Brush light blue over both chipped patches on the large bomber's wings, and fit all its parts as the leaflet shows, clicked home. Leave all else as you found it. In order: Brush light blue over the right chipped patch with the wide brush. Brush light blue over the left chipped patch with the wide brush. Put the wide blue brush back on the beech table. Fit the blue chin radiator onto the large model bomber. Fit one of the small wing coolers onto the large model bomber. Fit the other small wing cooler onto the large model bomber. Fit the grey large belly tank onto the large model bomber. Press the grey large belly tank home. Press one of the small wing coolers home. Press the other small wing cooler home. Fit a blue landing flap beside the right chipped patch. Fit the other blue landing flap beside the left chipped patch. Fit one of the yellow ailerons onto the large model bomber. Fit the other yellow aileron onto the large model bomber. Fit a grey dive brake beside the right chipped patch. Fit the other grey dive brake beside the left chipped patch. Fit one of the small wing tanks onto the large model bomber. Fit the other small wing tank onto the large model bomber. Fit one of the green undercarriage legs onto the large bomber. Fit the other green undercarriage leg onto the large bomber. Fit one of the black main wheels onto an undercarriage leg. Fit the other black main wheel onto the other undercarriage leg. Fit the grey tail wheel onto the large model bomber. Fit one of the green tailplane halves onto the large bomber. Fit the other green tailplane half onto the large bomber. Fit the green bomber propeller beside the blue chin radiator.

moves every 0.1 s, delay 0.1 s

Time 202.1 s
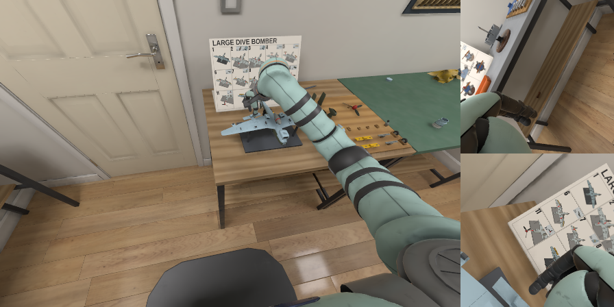C553 R523595372513599503465502594011t513522605i513555606m506537562e578582307 L360608224505598479600495504081t513510603i518411604m503410605e387543161

Rt500505500i501493500
Rt500505500i501493500
Rt500505500i501493500
Rt500505500i501494499
Rt500505500
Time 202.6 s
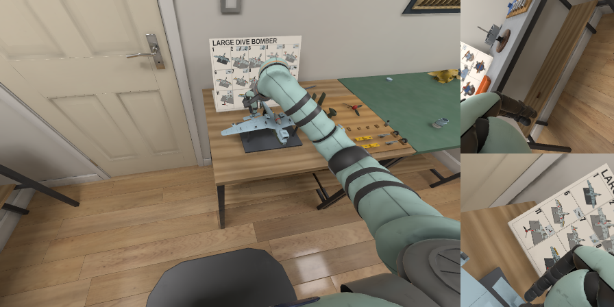C553 R523595372513599503465502594000t513529605i514546606m506537562e578582307 L360608224505598479600495504081t513510603i518411604m503410605e387543161

Rt500505500
R501500499t500506500
R501502499t500503499i500498500
R501502499t500504498i500497499m500500499
R502502499t501507497i501494498
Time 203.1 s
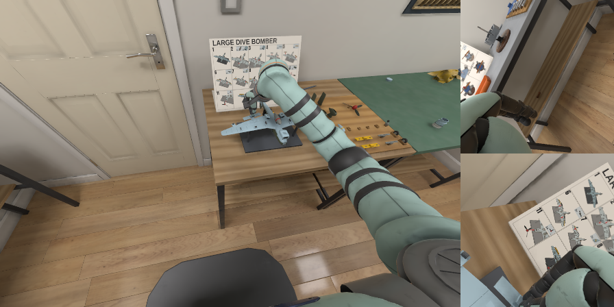C553 R523596372513599503465502594000t513533605i514542605m506537562e578582306 L360608224505598479600495504081t513510603i518411604m503410605e387543161

R502502499t501511496i502490496m500500497
R501502500t501510497i502488495
R501503499t500507498i501489496m500500497
R501503499m500500497
R502503499t501507498
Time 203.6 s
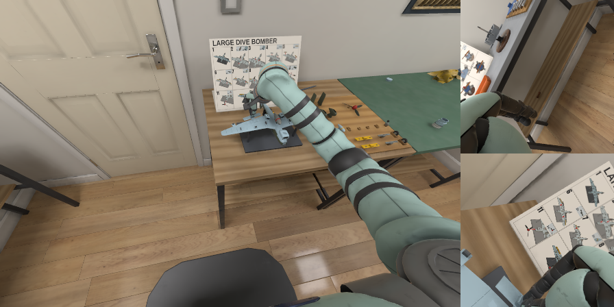C553 R523597372512599503465501594000t512534604i514542605m506537559e578583306 L360608224505598479600495504081t513510603i518411604m503410605e387543162

Rm500500497
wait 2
R502500499
R502497499
R501494498
R500490498
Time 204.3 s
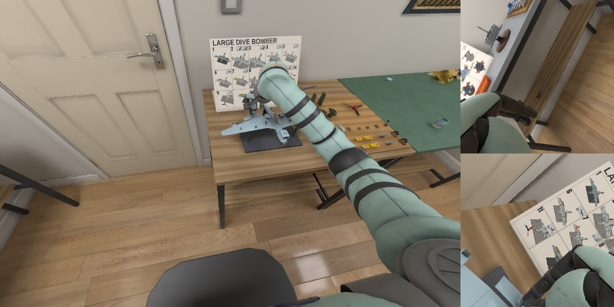C553 R523597372513599503465502594000t512533605i514541605m506537556e578583306 L360608224505598479600495504081t513510603i518411604m503410605e387543162

R500482499t502507498i501495498m500500501
R503477499t502506498i501496499
R518480498t501502499i500501500m500500502
R535487497500501501500t501495500i499508501m500500504
R548494497501502502500t500489500i498514501m500500505
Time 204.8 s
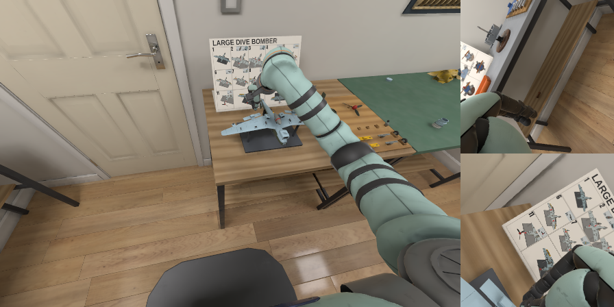C553 R526589372513599503465502594000t512533605i515542605m506537557e580579308 L360608224505598479600495504081t513510603i518411604m503410605e387543161

R554500498501502502500i498515501m500500505
R554503498500502502500i499513500
R553504497500502502500i499506499e530505478
R553504497501502502500i500502499e527506476
R553504497501502502500e526504476
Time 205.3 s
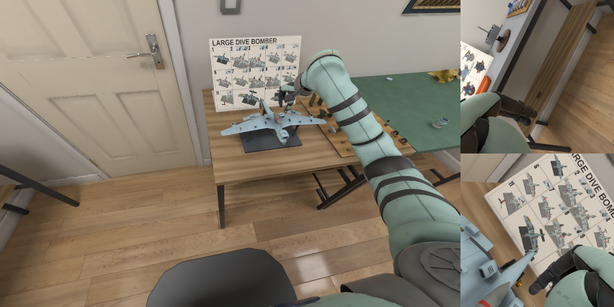C553 R553589371509600504469499595011t512523605i513557606m506537562e598580297 L360608224505598479600495504081t513510603i518411604m503410605e387543161

R553504497501503501500e524502477
R554504497501503501500e521501478
R554503497501502501500e518500479
R553504497501502501500e515500481
R553505497501502501500e513500483
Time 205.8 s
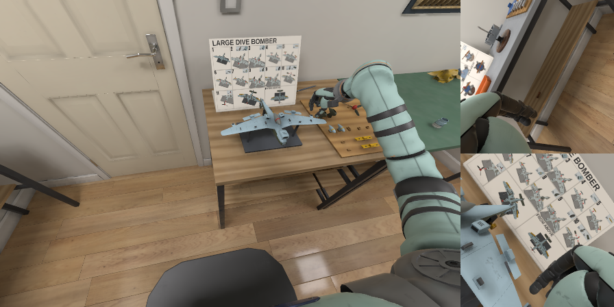C553 R582592370505600506473496596012t512522605i513557605m506537563e611581284 L360608224505598479600495504081t513510603i518411604m503410605e387543162

R553504497501502502500e511499486
R553503497501503501500e509498488
R552504497501503501500e507498491
R553504497501502501500
R553504497501502501500
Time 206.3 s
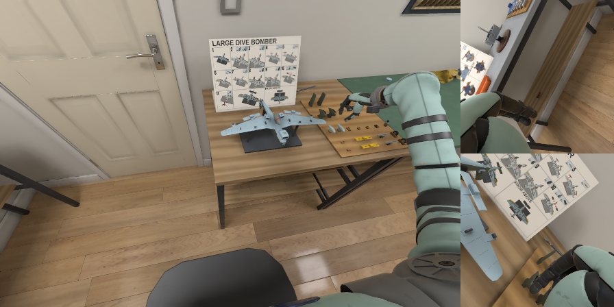C553 R611595369502600507477493597012t512522605i513557605m506537563e617581277 L360608224505598479600495504081t513510603i518411604m503410605e386543162

R553504497501503501500
R552505497501503501500
R550508498502502501500
R546514498501502500500
R528525499
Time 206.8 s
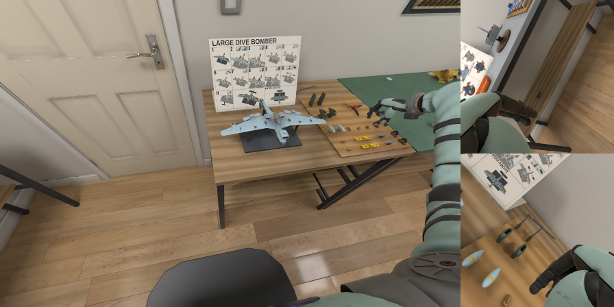C553 R640599368498600510480490598012t512522605i513557605m506537563e619576278 L360608224505598479600496504081t513510603i518411604m503410605e386543162

R508532499500501499500
R500529499
R499521499
R499511499
hold
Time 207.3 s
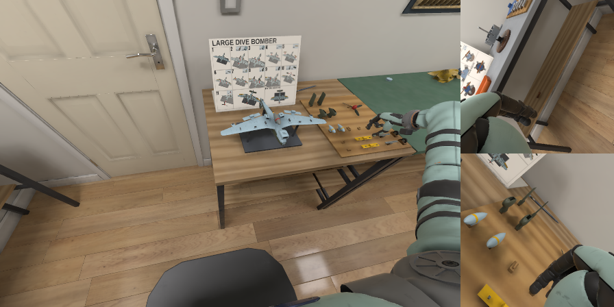C553 R648614368498600510482490598012t512522605i513557605m506537563e616578280 L360608224505598479600496504081t513510603i518411604m503410605e386543162

hold
hold
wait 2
R499498500
hold
R499499499
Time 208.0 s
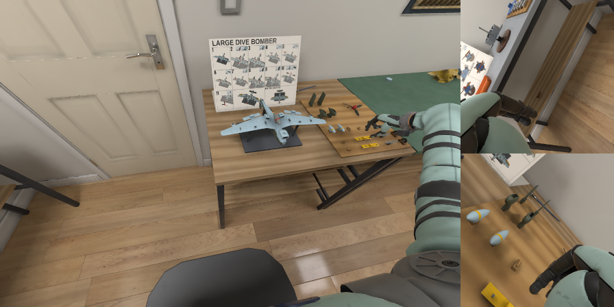C553 R647615368499600510482490598012t512522605i513557605m506537563e616578281 L360608224505598479600496504081t513510603i518411604m503410605e386543162

hold
hold
R500504499
R500509499
R499510499
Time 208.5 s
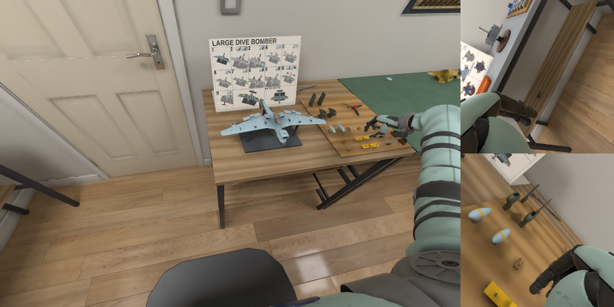C553 R647616368498600510482490598012t512522605i513557605m506537563e616579281 L360608224505598479600496504081t513510603i518411604m503410605e386543162

R499510499
R500508499
R500506499
hold
hold
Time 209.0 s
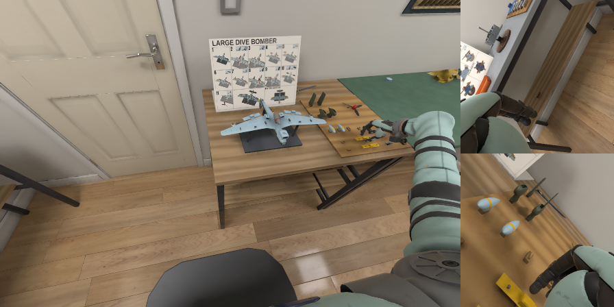C553 R647622368498600510482490598012t512522605i513557605m506537563e614580281 L360608224505598479600496504081t513510603i518411604m503410605e386543162

Rt500504500i500498500
Rt500506500i500496500
Ri500496500
Rt500505500i500496500
Rt500505500i500496500
Rt500505500i500496500
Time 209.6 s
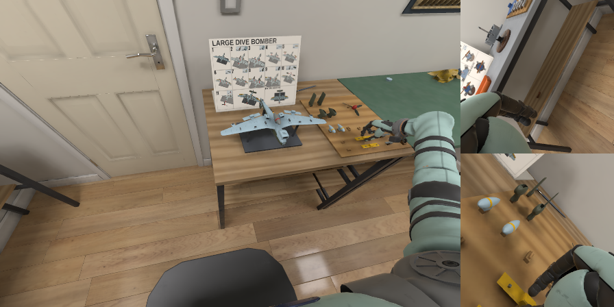C553 R647622368499600510482490598004t512528605i513553605m506537563e614580281 L360608224505598479600496504081t513510603i518411604m503410605e386543162

Rt500500499i500495500
Rt500499499i500495500
Rt500503499i500498500
R500497500t501509498i501496498m500500499
R500494499t501514497i501493497m500500497
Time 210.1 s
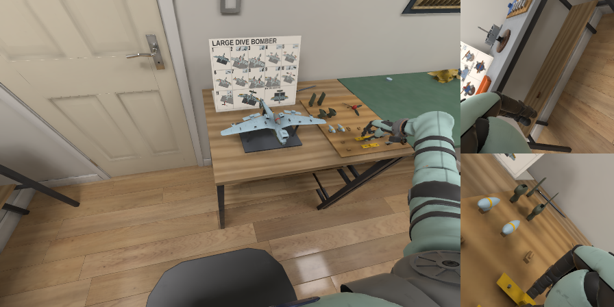C553 R647622368499600510482490598002t512528605i513548606m506537563e614580281 L360608224505598479600496504081t513510603i518411604m503410605e386543162

R500491499i501492496
R500488499i501492497m500500497
R500486499i502490497m500500497
R500486499t502510497i502490497
R499490499m500500497
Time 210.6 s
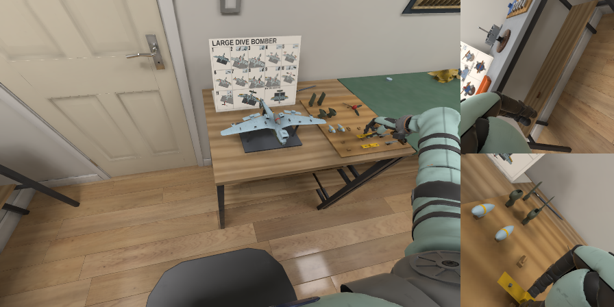C553 R647617368499600510482490598000t512532605i513549605m506537559e615579281 L360608224505598479600496504081t513510603i518411604m503410605e386543162

hold
R500498499
Rt501509497m500500498
R499497499
R496489500
